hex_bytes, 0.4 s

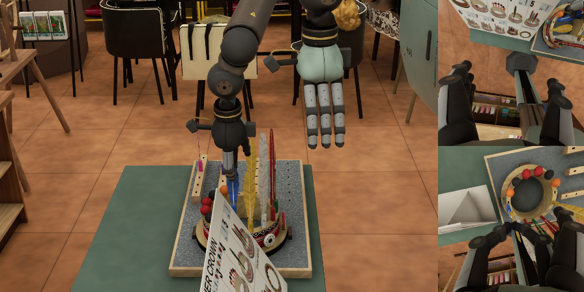R -4 684 1219, 2 100 10, 18 -10 98, 0, tips 0 -6 144, 23 78 145, 0 7 146, -23 87 141. L 155 469 1012, 0 100 0, -5 0 100, 126, tips 0 76 145, 23 -74 147, 0 -74 147, -23 -74 147. Base. Camera 1727, -2 45 89, 100 5 0

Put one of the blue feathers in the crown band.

7FB81883C80D7FF7DEFFF8008008008008008008008008008008008007FF7FB801800800800000800800800800800800800800800800800800800800800
